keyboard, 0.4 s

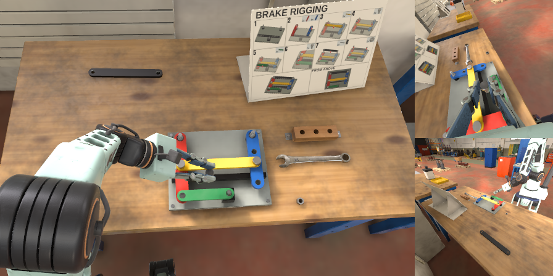R 40 817 266, 76 65 1, 1 1 -100, 23. Base. Camera 1812, 5 91 40, 100 -5 0

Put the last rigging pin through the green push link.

> a61 f15 s34 e10 x22
